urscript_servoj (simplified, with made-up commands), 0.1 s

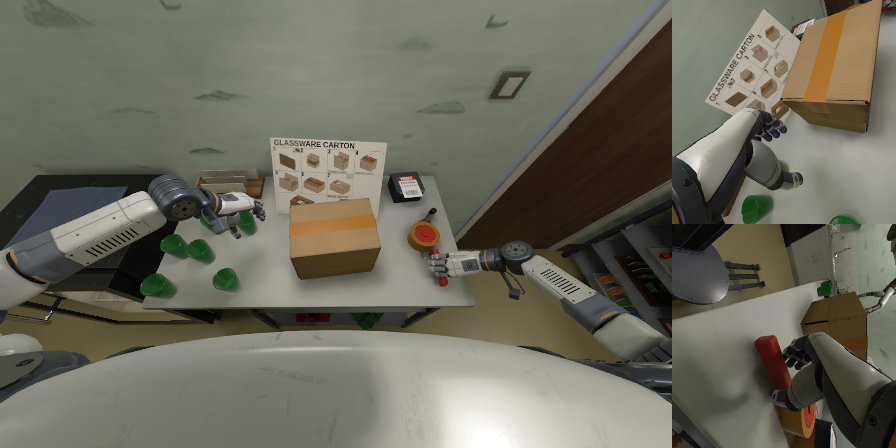R joints 3 57 -31 77 115 -55 -144, 418 -369 41, 48 16 -86, -31 95 0, 44, tips 15 18 124, 21 77 125, 4 76 125, -13 79 122, -28 79 109. L joints 36 67 -54 118 61 -53 9, 466 250 229, -5 4 -100, -79 61 7, 68, tips 15 -5 125, 21 -88 125, 4 -88 125, -12 -89 122, -28 -90 108. Torso joints 918. Base. Head 0 57. Camera 120 0 776, 54 0 -84, 0 -100 0
right: servoj([0.0525, 0.9978, -0.5476, 1.3433, 2.0120, -0.9553, -2.5204])
right: rq_move(139)
right: set_thumb([0.015, 0.018, 0.124])
right: set_index([0.021, 0.077, 0.125])
right: set_middle([0.004, 0.076, 0.125])
right: set_ring([-0.013, 0.079, 0.122])
right: set_little([-0.028, 0.079, 0.109])
left: servoj([0.6267, 1.1670, -0.9460, 2.0546, 1.0621, -0.9165, 0.1640])
left: rq_move(75)
left: set_thumb([0.015, -0.005, 0.125])
left: set_index([0.021, -0.088, 0.125])
left: set_middle([0.004, -0.088, 0.125])
left: set_ring([-0.012, -0.089, 0.122])
left: set_little([-0.028, -0.090, 0.108])
set_torso([0.918])
set_base([0.000, 0.000, 0.0000])
set_head([-0.0001, 1.0005])

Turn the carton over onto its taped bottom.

right: servoj([0.0083, 1.0892, -0.5084, 1.4788, 2.0312, -0.9166, -2.4191])
right: rq_move(126)
right: set_thumb([0.015, 0.015, 0.124])
right: set_index([0.021, 0.078, 0.125])
right: set_middle([0.004, 0.079, 0.125])
right: set_little([-0.028, 0.081, 0.109])
left: servoj([0.6264, 1.1668, -0.9463, 2.0534, 1.0624, -0.9156, 0.1631])
left: set_middle([0.004, -0.089, 0.125])
set_base([0.000, 0.000, -0.0004])
set_head([0.0009, 1.0001])
